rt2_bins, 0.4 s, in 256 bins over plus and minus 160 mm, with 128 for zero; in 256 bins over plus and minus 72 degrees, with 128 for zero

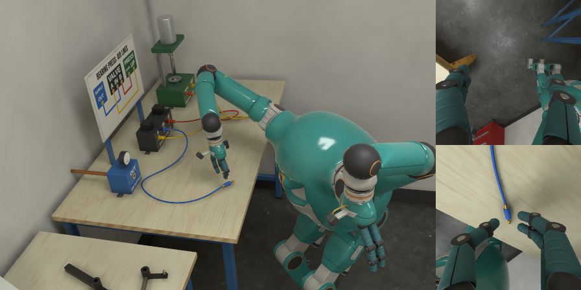R 305 -236 892, -9 1 -100, -7 -100 0, 30, tips 0 -24 146, 12 24 147, -12 23 147. L 346 516 1185, 0 0 -100, 0 -100 0, 126, tips 0 75 145, 12 -74 147, -12 -74 147. Base. Camera 900 1056 1989, -34 -75 -56, -88 47 -10

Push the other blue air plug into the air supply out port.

0 127 128 115 128 128 133 194 128 128 128 128 128 128 128 128 128 128 128 128 128 128 128 0 128 128 128 128 128 128 128 128 128 128 128 128
